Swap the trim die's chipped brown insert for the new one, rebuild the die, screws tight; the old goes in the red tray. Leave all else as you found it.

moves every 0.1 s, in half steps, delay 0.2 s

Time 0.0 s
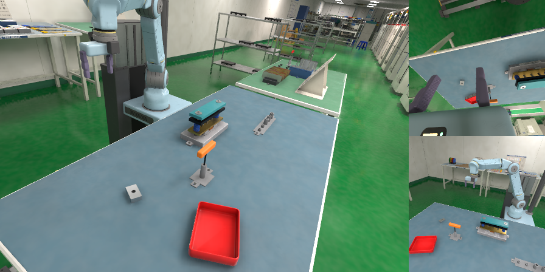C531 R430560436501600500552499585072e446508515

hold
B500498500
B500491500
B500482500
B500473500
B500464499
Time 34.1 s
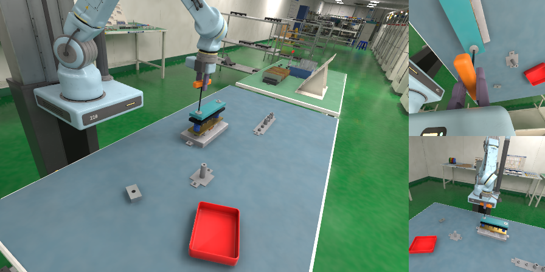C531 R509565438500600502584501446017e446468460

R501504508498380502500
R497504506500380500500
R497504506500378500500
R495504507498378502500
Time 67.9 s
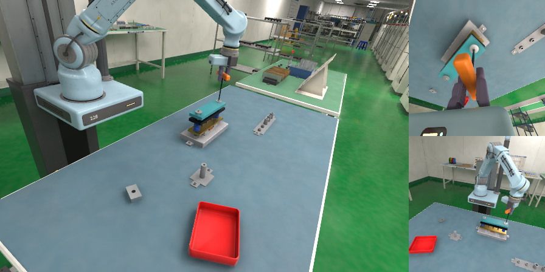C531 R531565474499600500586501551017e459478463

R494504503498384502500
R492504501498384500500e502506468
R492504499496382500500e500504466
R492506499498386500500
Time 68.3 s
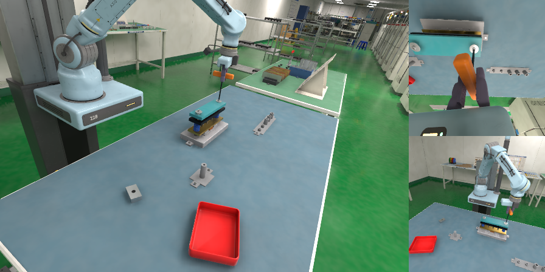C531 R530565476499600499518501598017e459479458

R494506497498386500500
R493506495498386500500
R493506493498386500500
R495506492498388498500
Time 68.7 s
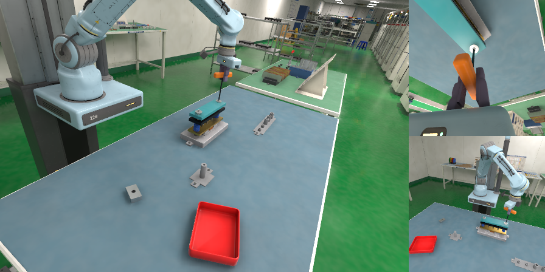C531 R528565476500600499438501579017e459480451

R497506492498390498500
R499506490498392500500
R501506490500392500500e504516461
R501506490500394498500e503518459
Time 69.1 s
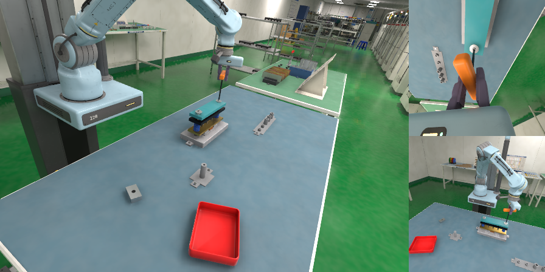C531 R526565475501600499400502510017e459481445

R503502492500412498500
R504494496500452500500
R502488500500500500500
R502488504500552498500
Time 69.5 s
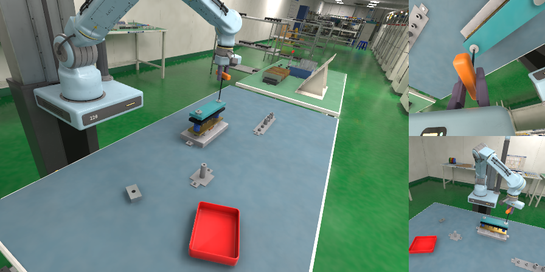C531 R526565473501600500417501445017e459484438

R501492506500588496500
R503500506500602498500
R503500508500604500500
R503500506500604500500
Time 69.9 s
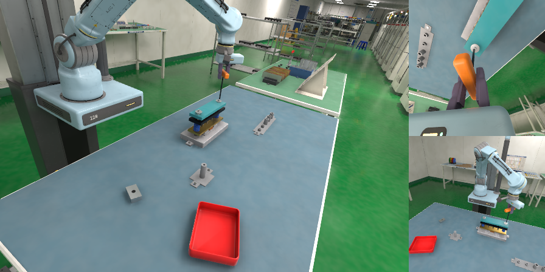C531 R527563474502600500401502485017e458482441

R505500506500606500500e501494526
R506500503500610500500
R506500503500612500500
R506498503500614498500
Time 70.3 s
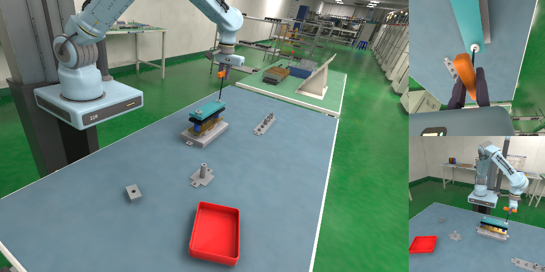C531 R527564475501600498420502560017e458480447

R508498499500614498500
R508500497500612500500
R508500497502612500500
R506500495502614500500
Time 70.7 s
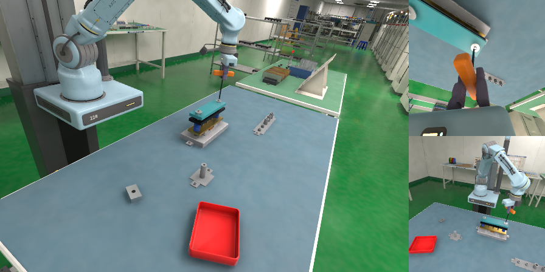C531 R529563475500600498492502600017e458478454

R503500494500612500500e502500518
R503500494500612500500
R503500492500614500500
R501498492500612500500
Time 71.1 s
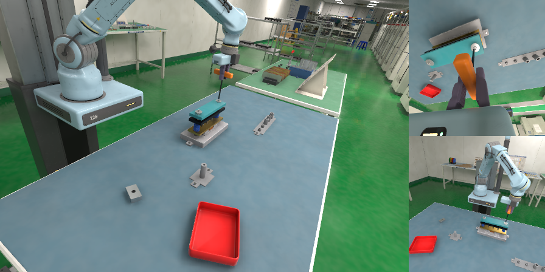C531 R530564474498600499570502572017e459478460

R499500492502612500500
R497500492502612498500
R495500494500614498500
R493498495500614500500
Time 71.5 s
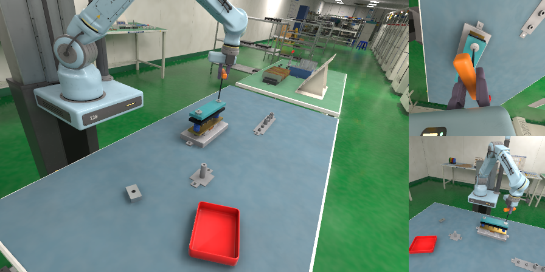C531 R530564473498600501600502495017e458477465

R494500497500614500500
R492500497502614498500
R492500499500612498500e489494525
R492498499500612500500
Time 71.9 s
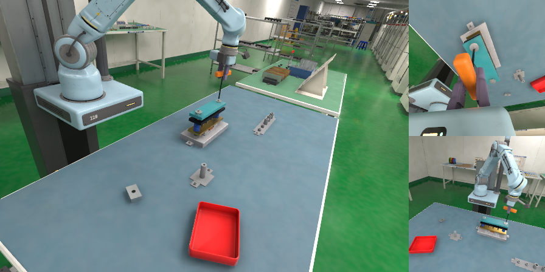C531 R529564472499600502562502422017e457476471

R494500501502584500500
R498502502500538498500
R500506500
R500514500
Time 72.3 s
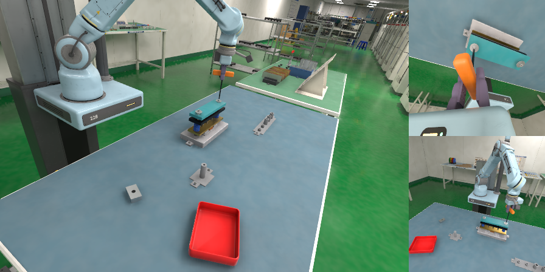C531 R528564472501600502498502400017e455475477

R500512500
hold
R500504500
hold
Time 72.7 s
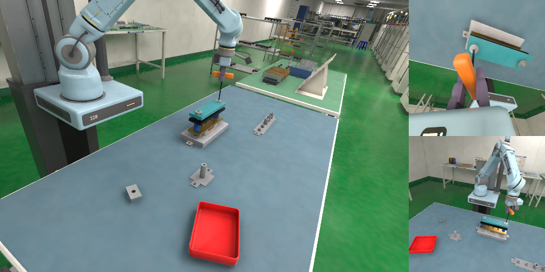C531 R528565472501600502497502400017e456476478

hold
R502504500500470502500
R506504499500424502500
R508504499500394502500
R508504501500386502500
R506504503500384502500
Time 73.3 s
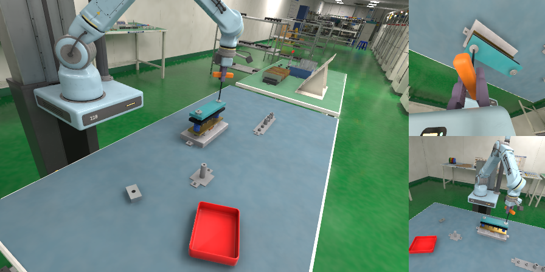C531 R528565472500600502531502405017e456476475

R504504504500384502500
R505504506498384502500
R503504506498384502500
R501504506498384502500e510508467
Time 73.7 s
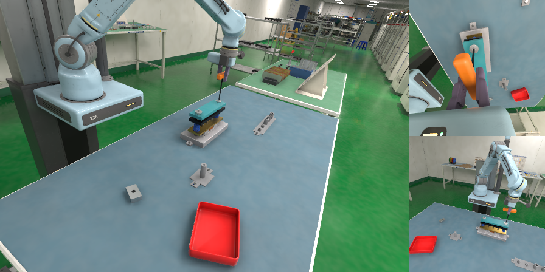C531 R530565472500600502592501461017e458477469

R499504506498386502500
R499504506498384504500
R497504506498384502500
R494504505498386502500
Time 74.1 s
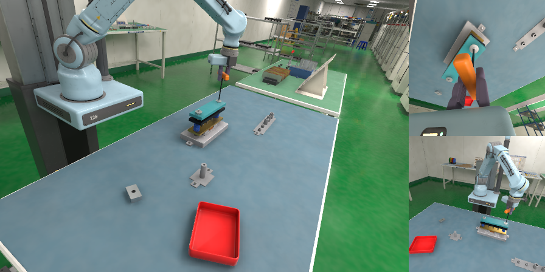C531 R531565474499600500590501544017e459478462

R494504503498384502500
R492504503496384502500
R492504501498386500500
R492504499498386500500e500506468
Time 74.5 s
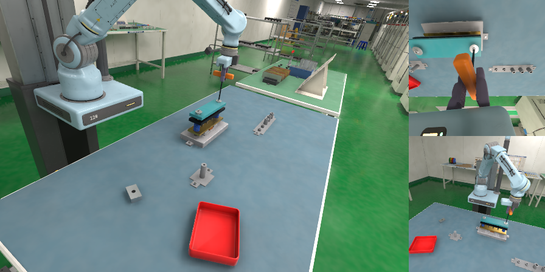C531 R530565475499600499526501597017e460479457

R492506497498386500500e500506466
R493506495498384500500e498506466
R493506493498386500500
R495506492498388500500
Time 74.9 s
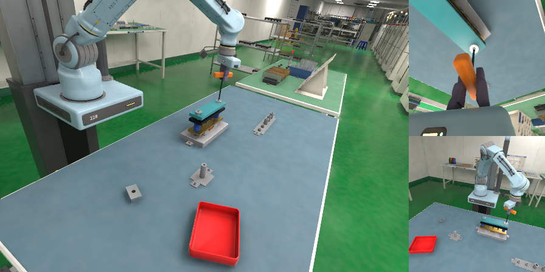C531 R528565476500600499445501584017e459480451

R495506492498390498500
R497506492498392498500
R499506490500396500500
R501506490500396500500e506518461
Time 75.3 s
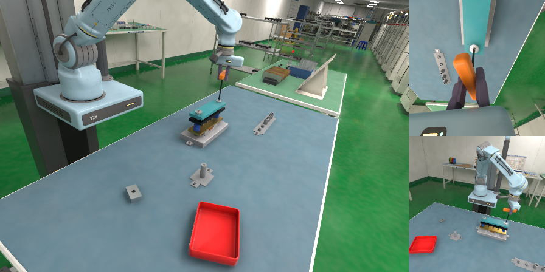C531 R526565475502600499401502516017e459481445

R503504492500400498500e507524459
R503498494500432498500e503516470
R504490498500478498500
R502488502500532498500
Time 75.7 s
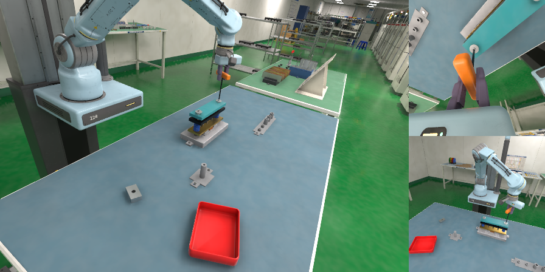C531 R526565473502600500415501447017e459484437

R503490506500578498500
R501496508500600498500
R503500506500604500500
R503498506500602500500
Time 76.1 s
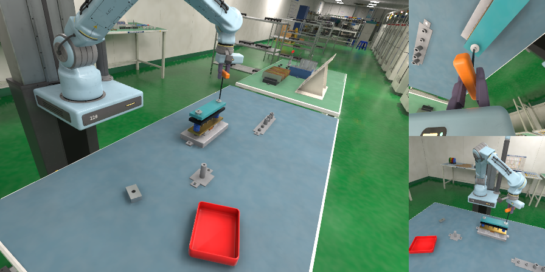C531 R527563474502600500402502478017e459483439

R505500506500606500500
R505500506500608498500
R506500503500610498500
R508500501500612500500
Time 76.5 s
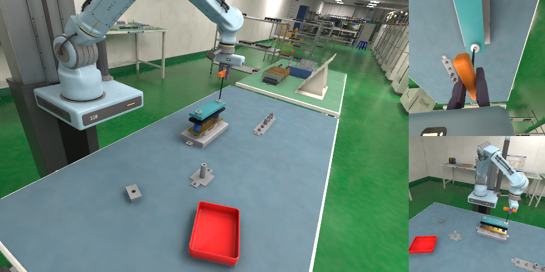C531 R527563475501600498416502554017e458480446

R508500501500612500500
R506498499500612500500
R506498497500614500500
R508500495502614500500
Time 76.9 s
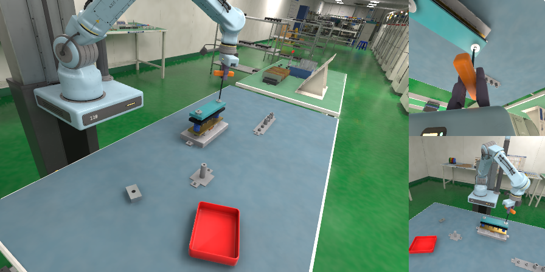C531 R529563475500600498483502599017e459479453

R506502495502612500500
R503500494500614500500
R503498492500612500500e498496518
R501498492500612500500e498496516
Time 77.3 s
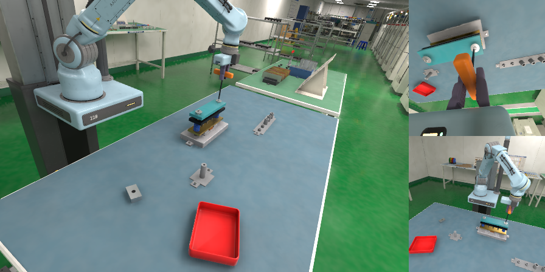C531 R530563474498600499564502577017e459478459

R499500492500614500500e496496521
R497500494500612498500
R497500492500612498500
R495500492502612500500
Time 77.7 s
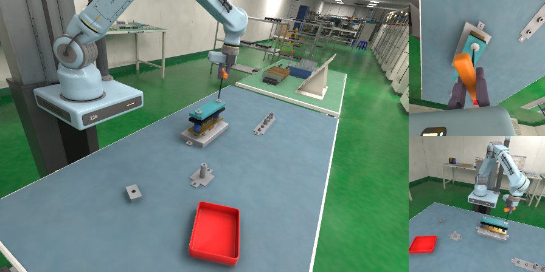C531 R530563473498600501600502503017e459477464

R493500495502614500500
R492498497500614498500
R492498499500612498500
R492500501500612500500
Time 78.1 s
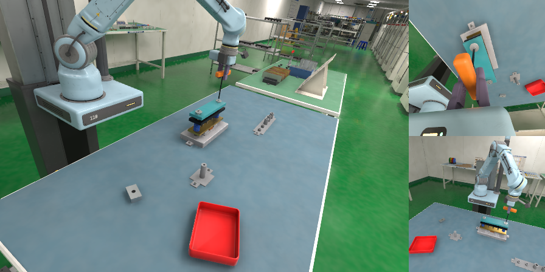C531 R529563472499600502568502427017e457476470

R494502501500598500500
R496502500500556498500
R498504500500518498500
R500508498e503502492
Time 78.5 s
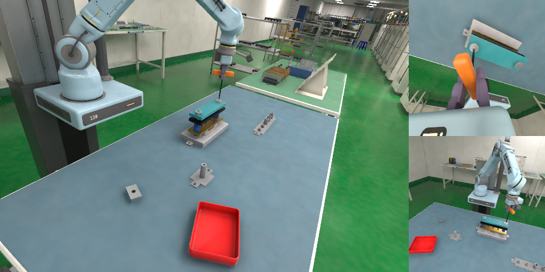C531 R528564472500600502500502400017e455475477

R500512500
R500508500
R500504500500500500500
hold
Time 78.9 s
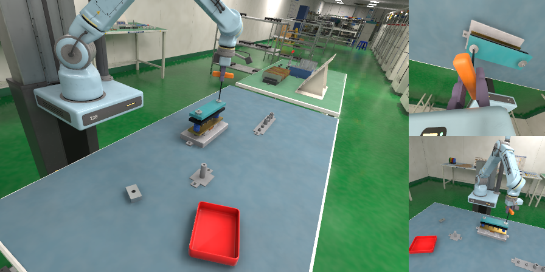C531 R528565472501600502497502400017e455475477

hold
R504504500500452500500
R506504499500406502500
R508504499500386502500
R506504501498386502500
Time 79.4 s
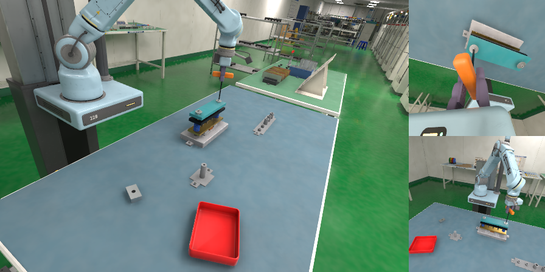C531 R528565472501600502509502400017e456475476

R506504503498386502500
R505504506498386502500
R503504506498384502500
R503504506498384504500
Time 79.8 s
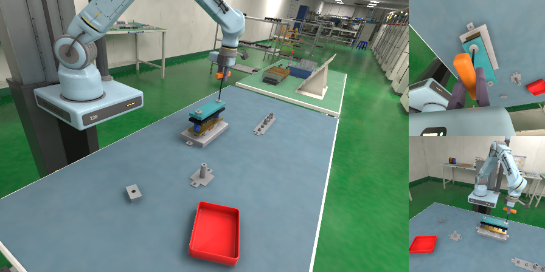C531 R530565472500600502581501441017e457477469

R501504506498384504500e512510466
R499504506498384504500
R497504506498384502500
R494506505498384502500
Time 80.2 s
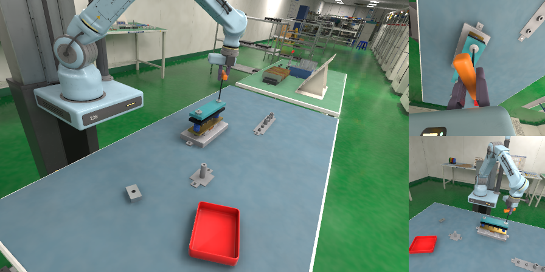C531 R531565473499600501598501522017e459478463

R494506505498384502500
R492506503496384502500
R492506501496384502500
R492506499498384500500
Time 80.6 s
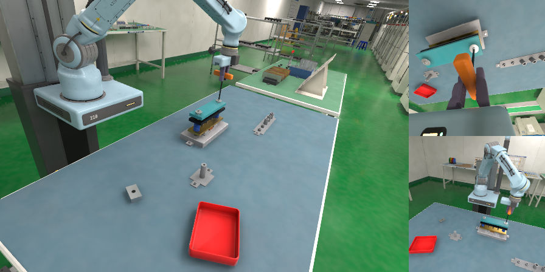C531 R530565475499600500548501588017e459479457

R492506497498384502500e500508466
R491506495496384500500e500508466
R493506495496388500500
R493506493498386500500
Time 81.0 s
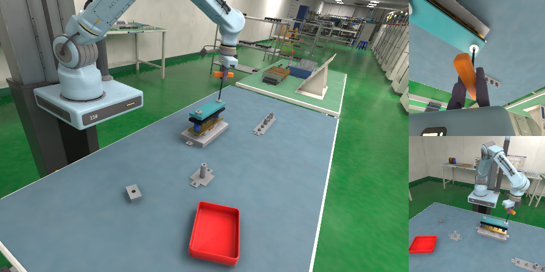C531 R528565476500600499465501594017e459480451

R495506491498390500500
R497506490498392498500
R499506490498394498500
R501506490498394500500e504516463
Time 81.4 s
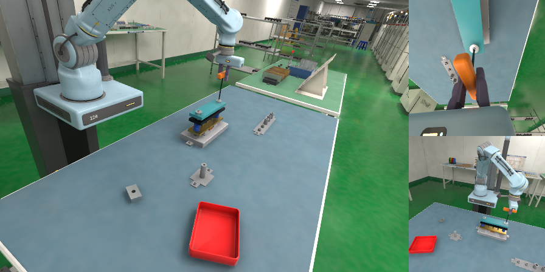C531 R527565475501600499408501538017e459481445

R501506490500396500500e506520463
R501502492500410498500e504520463
R502494496500450498500
R502490500500500500500
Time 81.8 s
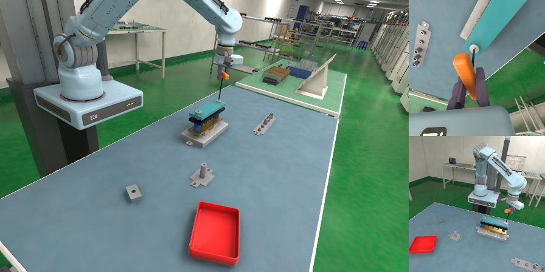C531 R526565474501600500408501462017e459484438

R502488504500552498500e493482523
R501492506500588498500
R501498508500602500500
R505500506500604500500
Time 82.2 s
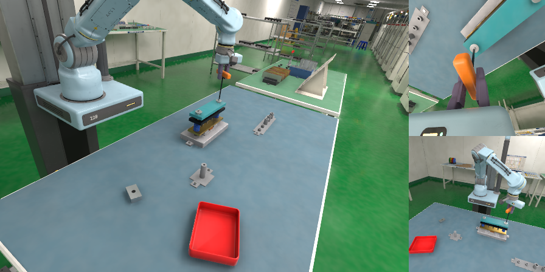C531 R526563473502600500409502458017e459483438

R505500506500606498500
R505500506500606498500
R504500504500608500500
R506500503500612500500
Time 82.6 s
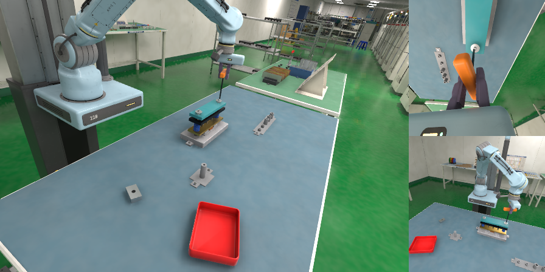C531 R527563475502600499406502534017e458480445

R508498501500614500500e503498526
R508498501500614500500
R508502497502614500500
R506500497502612498500
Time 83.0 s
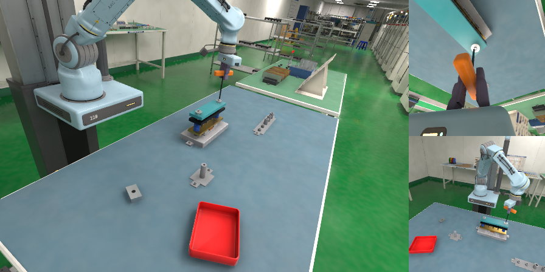C531 R528563475500600498461502592017e458479452

R506500495500612500500
R505500493500614500500
R503500494500614500500
R501498492500614500500
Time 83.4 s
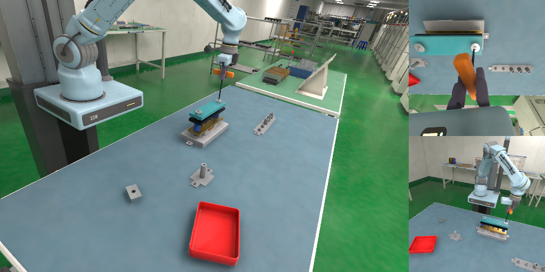C531 R530563475499600499543502590017e459478457

R501498492502612500500e498496516
R499500492502614500500e496494517
R497500492500612500500e494494521
R495500494500614498500
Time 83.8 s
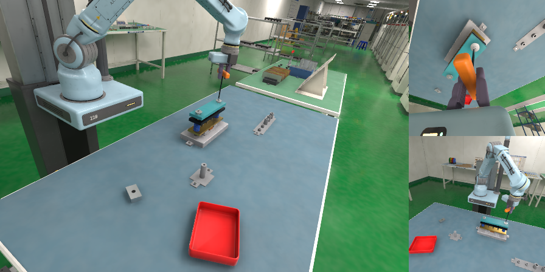C531 R530563473498600500597502526017e459478463

R493500495500612498500
R491498495502612500500
R494498499502614500500
R494500499500612498500
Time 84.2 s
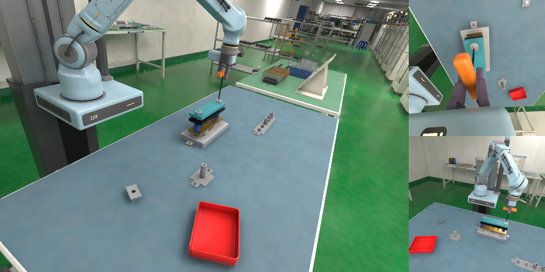C531 R529563472499600501584502445017e457476468

R492500501500612498500
R492500501500584500500
R498502500500538500500
R500508498
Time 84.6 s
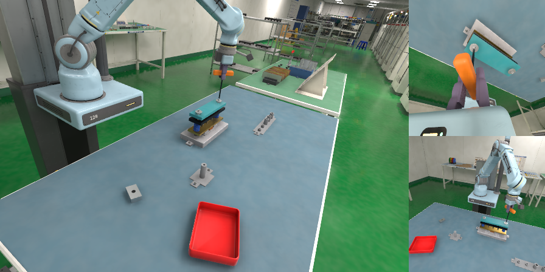C531 R528563472501600502513502401017e455475475

R500512500
R500512502
hold
hold
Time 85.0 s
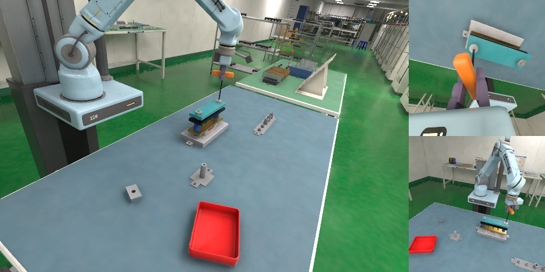C531 R528564472501600502497502400017e455475477

R502504500500452500500
R506504499500404500500e508504461
R508504499500386502500
R508504501500382502500
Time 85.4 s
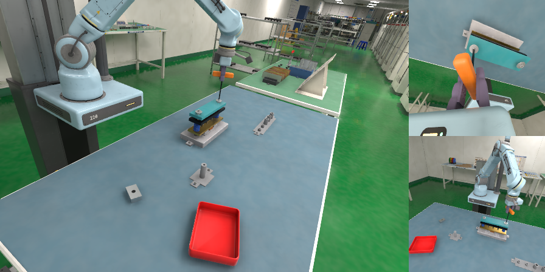C531 R528565472501600502510502401017e456475476

R506504503498382502500
R505504506498382502500
R503504506498384502500
R503504506498384504500
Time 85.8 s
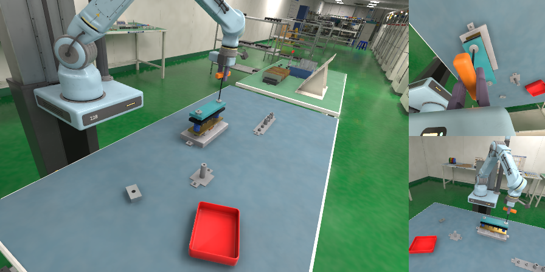C531 R530565472500600502582501443017e457477468

R501504506498382504500
R499506506498382502500e509508469
R496504504498380502500
R494506505498382502500
